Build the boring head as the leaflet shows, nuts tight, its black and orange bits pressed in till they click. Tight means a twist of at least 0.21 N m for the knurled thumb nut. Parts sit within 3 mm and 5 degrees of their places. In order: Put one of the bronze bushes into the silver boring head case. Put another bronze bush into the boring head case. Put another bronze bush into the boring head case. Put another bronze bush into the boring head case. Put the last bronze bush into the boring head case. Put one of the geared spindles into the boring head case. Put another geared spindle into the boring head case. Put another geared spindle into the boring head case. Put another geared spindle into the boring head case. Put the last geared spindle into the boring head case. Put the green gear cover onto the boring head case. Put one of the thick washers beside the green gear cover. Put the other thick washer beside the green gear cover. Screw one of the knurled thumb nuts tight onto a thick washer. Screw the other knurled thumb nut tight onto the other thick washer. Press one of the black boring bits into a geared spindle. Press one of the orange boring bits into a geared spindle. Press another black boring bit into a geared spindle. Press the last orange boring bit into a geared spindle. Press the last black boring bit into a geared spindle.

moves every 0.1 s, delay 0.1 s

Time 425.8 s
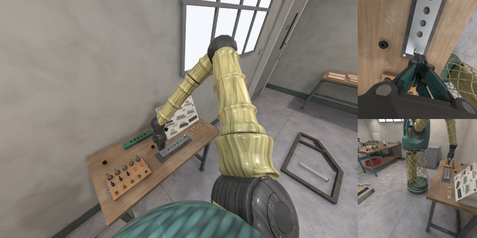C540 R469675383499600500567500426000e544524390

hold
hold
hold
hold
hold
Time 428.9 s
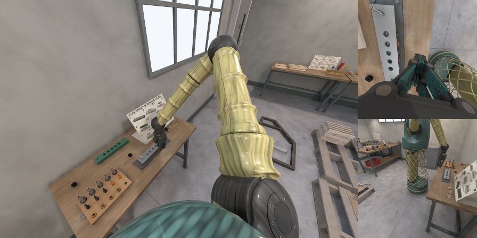C540 R469675383499600500567500426000e545524390

B500500430
B500500426
B500500423
R501500500 B500500421
B500500418
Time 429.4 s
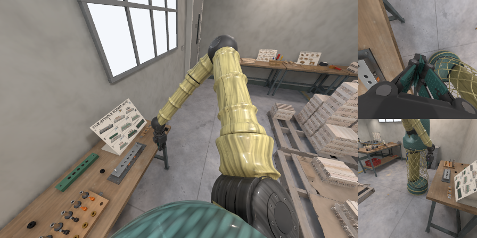C540 R469675383499600500567500426000e545524390

B500500416
B500500415
B500500414
B500500414
B500500414
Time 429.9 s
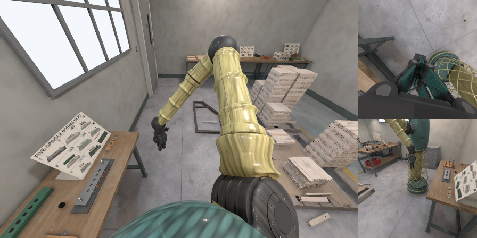C540 R469675383499600500567500426000e545524390

B500500414
B500500414
B500500415
B500500417
B500500420
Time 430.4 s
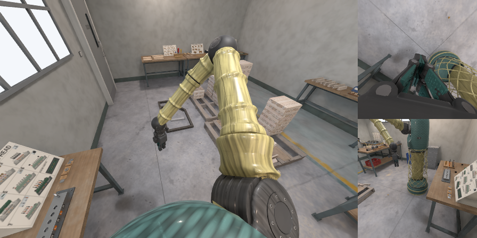C540 R469675383499600500567500426000e545524390

B500500423
R499499499 B500500425
B500500428
B500500432
B500500437
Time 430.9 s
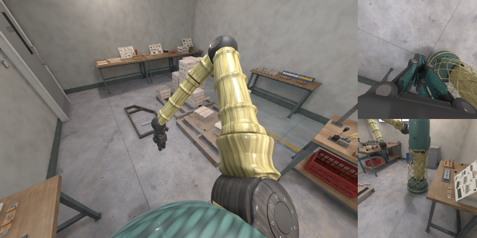C540 R469675383499600500567500426000e545524390

R499500499 B500500441
B500500446
B500500451
R499499499 B500500456
B500500461
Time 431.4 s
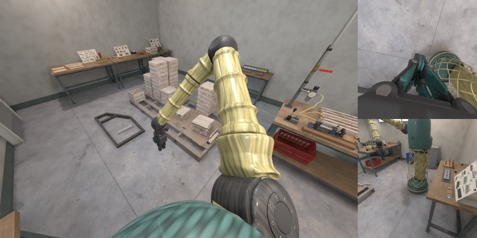C540 R469675383499600500567500426000e545524390

B500500467
R499500500 B500500473
B500500480
R498500499 B500500486
B500500492
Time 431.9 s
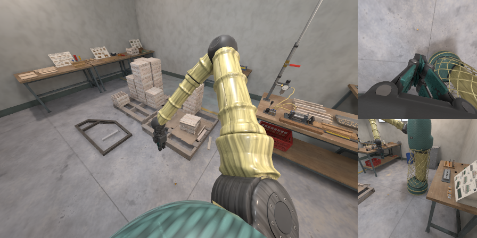C540 R469675383499600500567500426000e545524390

B502500497
B509500500
B521500500
B533500500
B544500500
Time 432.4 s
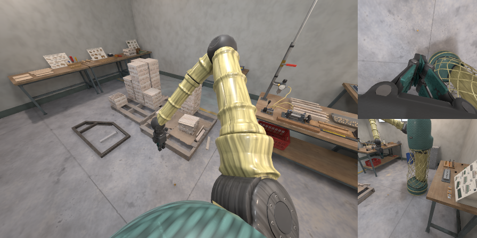C540 R468675383499600500567501426000e543524391

B552500501
B557500500
B559500500
B559500500
B555500501
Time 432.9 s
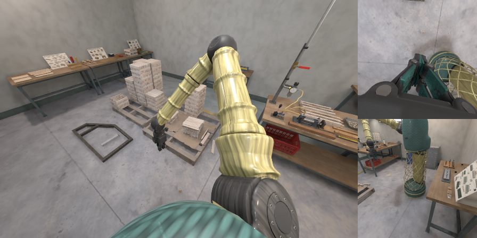C540 R469675383499600500567500426000e544524390

B548500501
B539500500
B527500500
B515500500
hold
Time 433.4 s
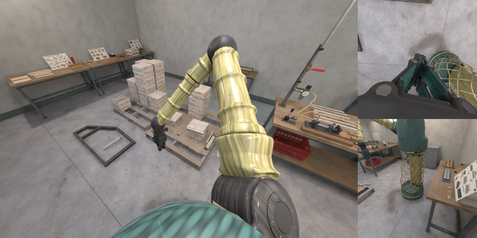C540 R469676382500600499567500426000e545524389

hold
hold
hold
hold
hold
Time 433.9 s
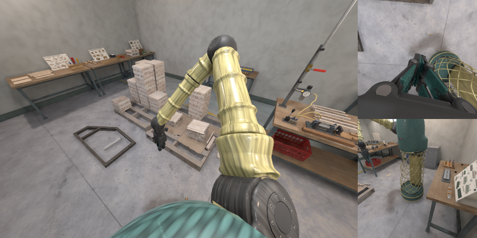C540 R469675383499600500567500426000e544524390

hold
hold
R499502500
R500505500e500505500
R500508499e501509500
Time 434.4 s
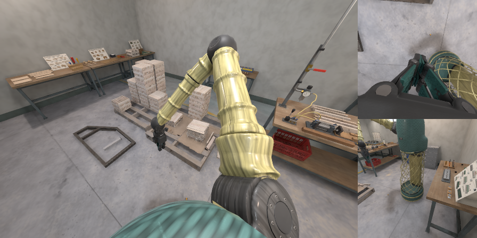C540 R469676383499600500567500426000e544524390

R500511499e501512499
R500514500e500515500
R500517500e500518500
R499520500e499520500
R500524499e498523500
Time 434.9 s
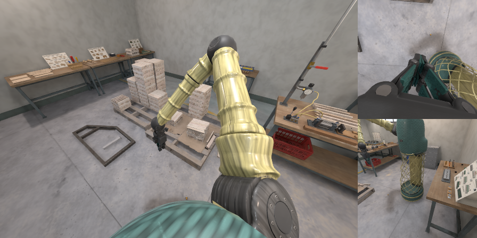C540 R469676383499600500567500426000e544524390

R500526499e498524501
R500525500e498524501
R500522500e500522500
R500521499e501522500
R500520499e500521500
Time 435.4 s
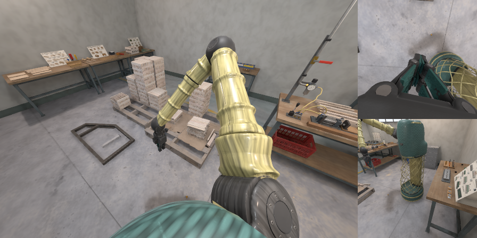C540 R469677383500600500567500426000e543525390

R500520500e499520500
R499519500e500520500
R499520499e500521500
R500520499e501520500
R500521500e500521500
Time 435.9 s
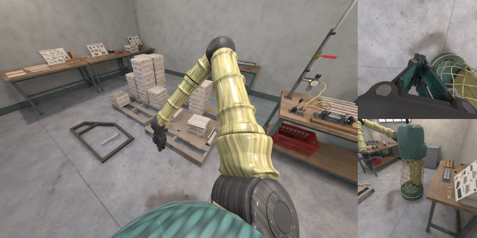C540 R469677383499600500567500426000e543525390

R500520500e500520500
R500519500e500520500
R500519500e500519500
R500520499e500520500
R500520499e500520500
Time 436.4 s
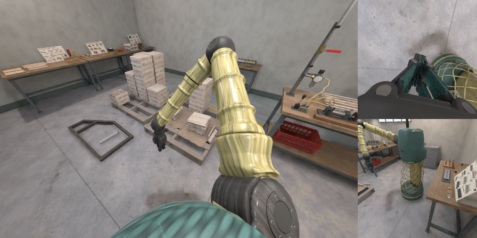C540 R469677383499600500567500426000e543525390

R500519500e500520500
R500517500e501518499
R500519499e500520500
R499519499e500520500
R499521500e499521500
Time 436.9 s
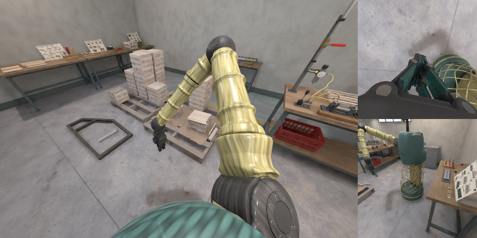C540 R469677383499600500567500426000e543525390

R500520500e501521500
R500520500e501520500
R500520500e500520500
R500521499e500521500
R500521499e500521500
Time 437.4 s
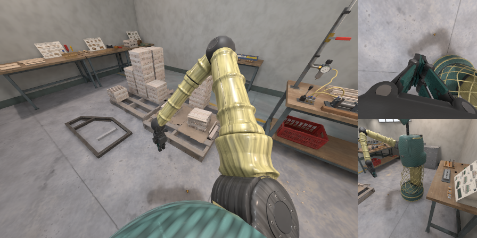C540 R469677383499600500567500426000e543525390

R500521500e500521500
R500519500e501520500
R500519500e500520500
R500520500e499520500
R500520499e500520500
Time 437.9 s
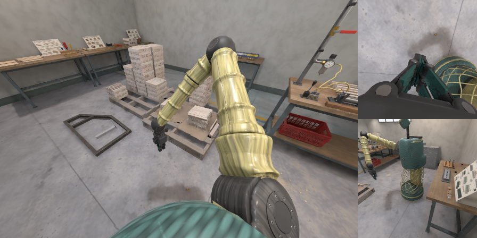C540 R469677383499600500567500426000e543525390

R499519499e501520500
R499519500e500520500
R500519500e500520500
R500519500e500519500
R500519500e500519500
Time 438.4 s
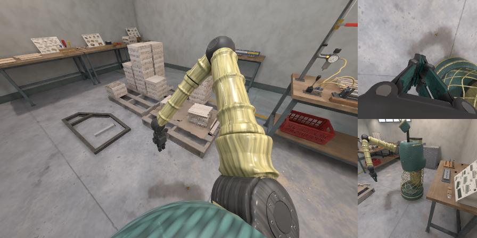C540 R469677383500600500567500426000e543525390

R500519500e500519500
R500519499e500519500
R500517499e501518499
R500514500e504518498
R500511500e504515499
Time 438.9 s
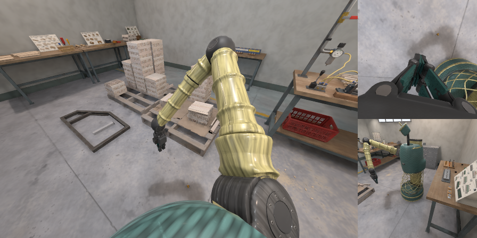C540 R469677382499600500567500426000e543525390

R500508500e502510500
R499505500e499505500
hold
hold
R500500499
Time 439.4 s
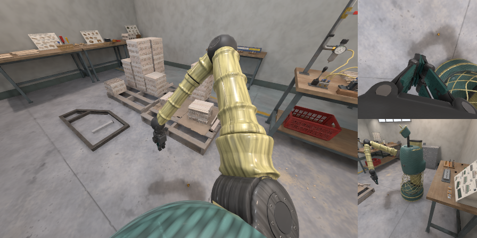C540 R469675383499600500567500426000e544524390

hold
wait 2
R500503500
R500508500e500509500
R500514500e501515500
R500518500e502519500
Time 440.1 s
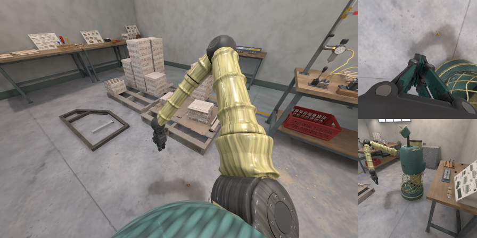C540 R469676383499600500567500426000e544524390

R500520500e499520500
R500525499e497523501
R500526500e497524501
R500524500e498523501
R500519500e500520500
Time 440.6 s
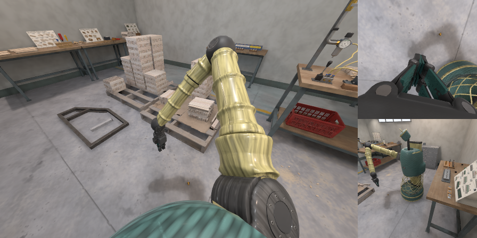C540 R469677383500600500567500426000e543525390

R500519499e500519500
R500519500e500520500
R500519500e501519500
R500518500e501519499
R500521499e499521500
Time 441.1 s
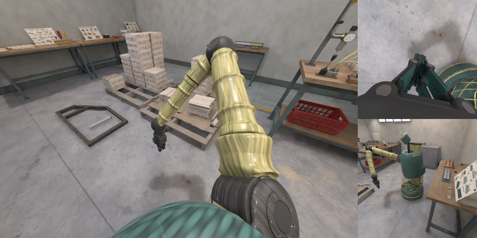C540 R469677383499600500567500426000e543525390

R500520500e500521500
R500520500e500520500
R500519500e500520500
R500519500e500520500
R499520500e500520500
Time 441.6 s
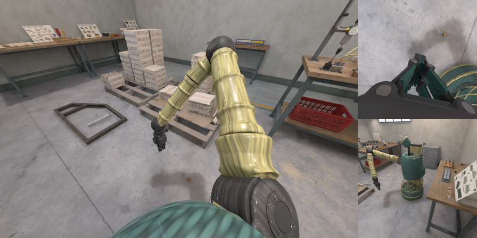C540 R469677383499600500567500426000e543525390

R499521499e500521500
R500521499e500521500
R500520500e501520500
R500519500e501520500
R500520500e500520500
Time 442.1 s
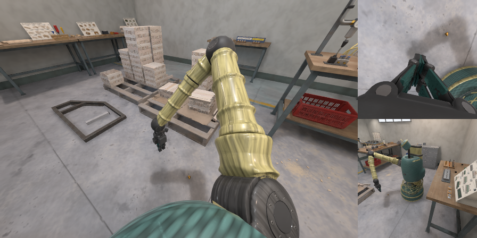C540 R469677383499600500567500426000e543525390

R500520500e500520500
R500520500e500520500
R500519500e501520500
R500518500e501519499
R500515500e504518498
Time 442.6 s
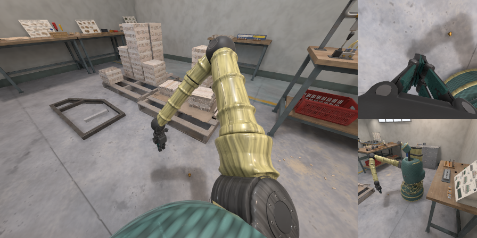C540 R469677383499600500567500426000e543525390

R500511500e504514499
R500506499e502508500
hold
hold
hold
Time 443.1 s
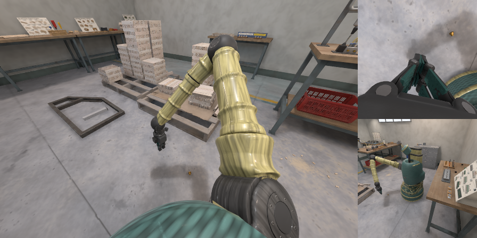C540 R469675382499600500567500426000e545524390

hold
R503503500501504498500
R507507501503509496510
R512512501505514493507
R516515500506518491508e472500500
R518516500506520490500
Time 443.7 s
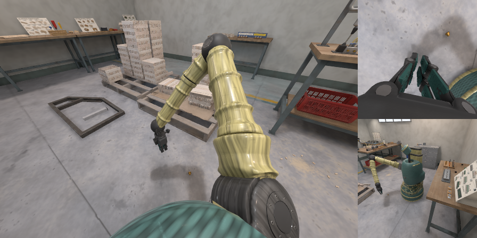C540 R473679383507600504554500416010e538523389

R519517500505521489500
R518517500504521488500
R518517500504521488500e473513502
R518517500503521487505e477517504
R518517499501521487507
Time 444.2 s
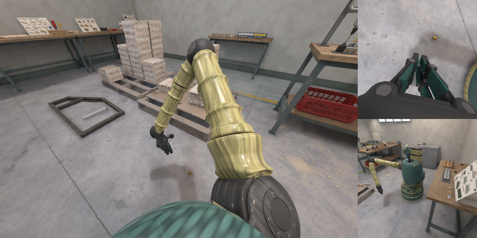C540 R483688383529595506518500402009e524527390

R518517500500521487500
R519517499500521488503
R518517499499521488500e495526507
R517517499497521488500e501530509
R518518499496521488500e503530509
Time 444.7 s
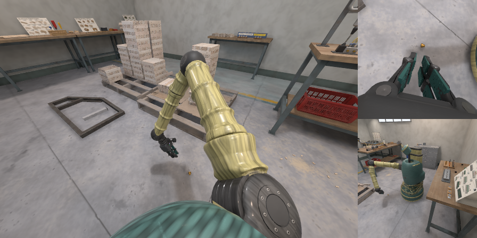C540 R492697383550586489478500402016e516538393

R518517499496521488505e503530508
R517516499495521489500e509531508
R517517499494521490500e513532508
R517517499493521490500e516534508
R518517499492521490505
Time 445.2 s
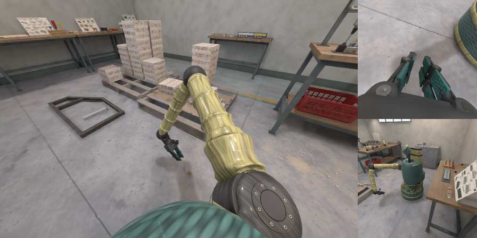C540 R502707382556572460442500418021e520555397

R518517499492521491500
R517517499492521492500
R516517499491521493500
R517517499490521494505
R517516499489521495500e527538501
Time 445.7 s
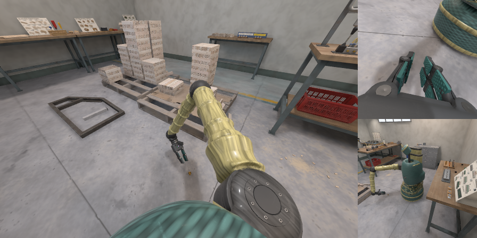C540 R511716382544555429415500447029e529573400

R516516499489522495500e530538499
R515517499489522496500
R514516499488521497505
R512516499488520498500
R510516499490519499500
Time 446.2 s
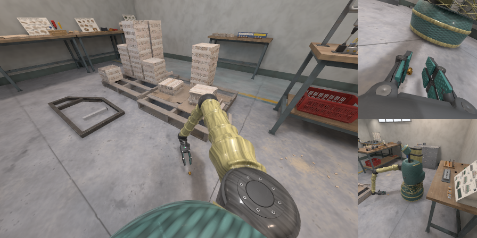C540 R519725381515534407401500484036e543593399

R509517498493513500500
R508519498497507500500
R506520497499503500500
R504518498
R502513498
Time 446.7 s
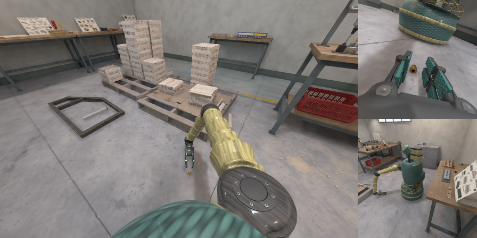C540 R523735381499525403400500501036e548608396

R500506499
R499502500
hold
R500500500
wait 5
R499499501
hold
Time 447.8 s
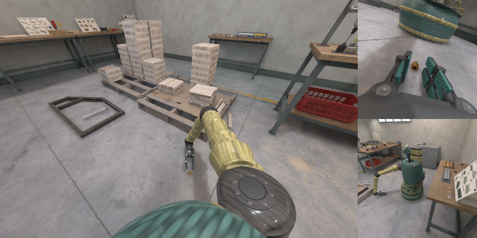C540 R523738380499526403400500501036e547612396

hold
hold
R500503496
R501507493
R501508490500499500500
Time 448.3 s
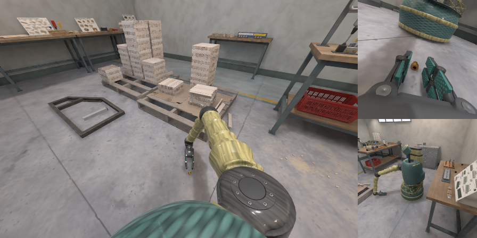C540 R523739380499526403400500501036e546612395

R500507490
R500505490
R500503491
R500501494e506500499
Re503501500
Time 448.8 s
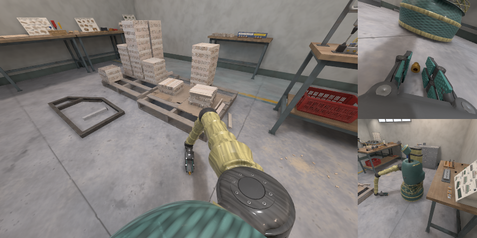C540 R523742375500526403400500500036e546614395

hold
hold
hold
R500500500500500500464
hold
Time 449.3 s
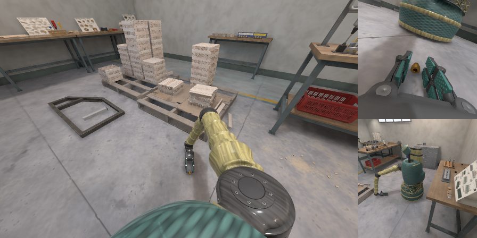C540 R523742374500526403400500500036e546614395

hold
hold
R500497500
R500489500
R500481500
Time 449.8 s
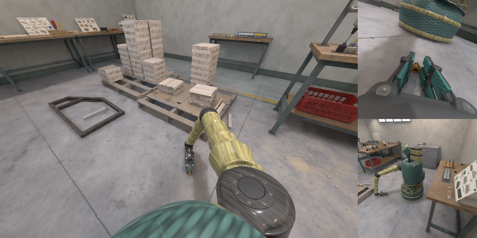C540 R523741374500526403400500500023e547614395

R498474501501500500500
R495470502502499500500
R494472503506497500500e511465506
R493477503510495500500
R491480504512494500500
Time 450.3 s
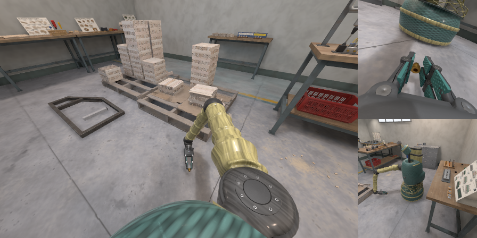C540 R521728375503532405400500497023e551599398

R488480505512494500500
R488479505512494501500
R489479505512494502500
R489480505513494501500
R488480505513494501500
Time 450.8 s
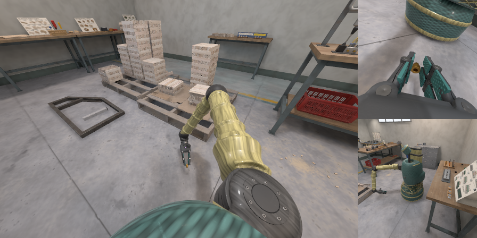C540 R515717378511553416401499486023e552579400

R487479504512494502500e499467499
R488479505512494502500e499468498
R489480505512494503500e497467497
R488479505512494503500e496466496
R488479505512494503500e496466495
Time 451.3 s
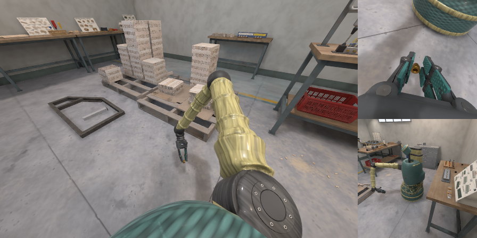C540 R509707380517572432403499476010e552560399

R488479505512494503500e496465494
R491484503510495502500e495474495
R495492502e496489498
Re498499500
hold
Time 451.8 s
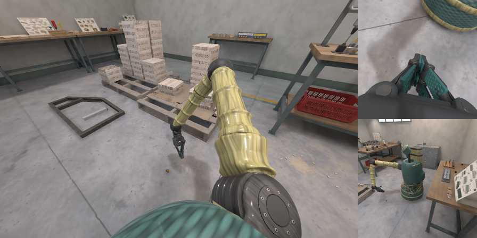C540 R505699382519582446405500468000e550546397

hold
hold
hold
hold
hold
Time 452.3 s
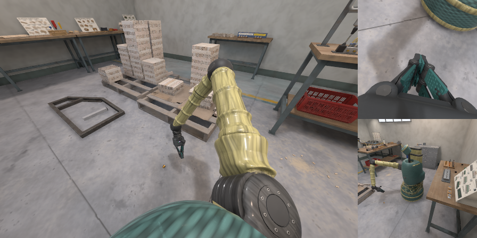C540 R505699382519582446405500468000e549546397

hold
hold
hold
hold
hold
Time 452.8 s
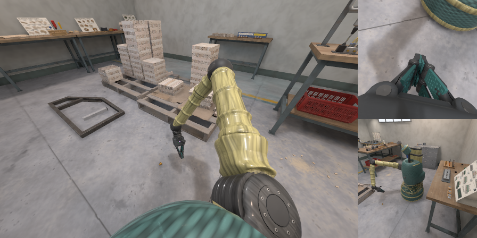C540 R505699382519582446405500468000e549546397

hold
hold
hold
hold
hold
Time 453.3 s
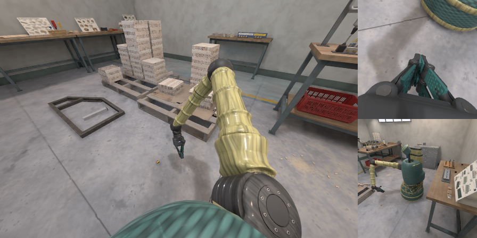C540 R505699382519582446405500468000e549546397

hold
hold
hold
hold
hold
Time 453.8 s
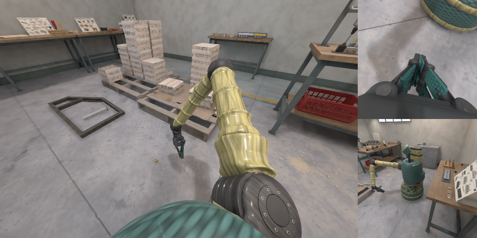C540 R505699382519582446405500468000e549546397

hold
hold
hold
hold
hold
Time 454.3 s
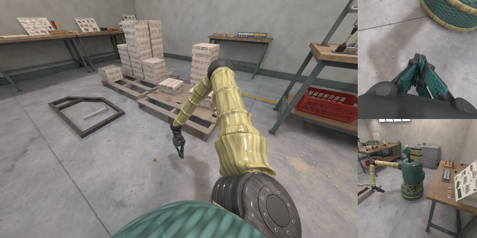C540 R505699382519582446405500468000e549546397

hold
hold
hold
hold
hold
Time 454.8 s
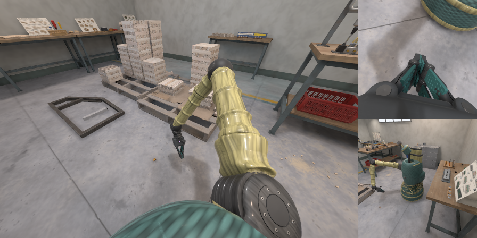C540 R505699382519582446405500468000e549546397

R496501502499502500500
R491504505497504499510
R486508508495507498507
R482510509493509498509
R480511511492511499500
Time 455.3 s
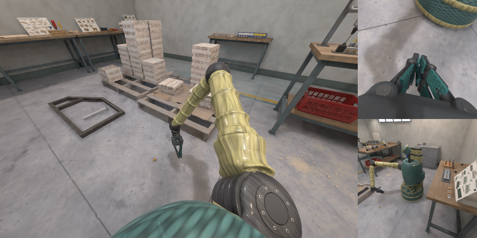C540 R500702384516578440403501475004e548551398

R479511512492511499507
R479511512493511499500
R478511511493511500500e496528503
R479511511492511500503e498529502
R479511512492511500506
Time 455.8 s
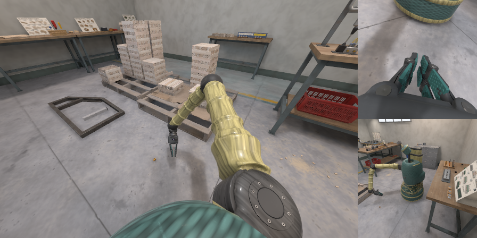C540 R489708390504568427400500495013e543565400

R478511512492512501500
R478511512493512501503
R479512512493511501500
R479511512492511502503
R479511512492512502500
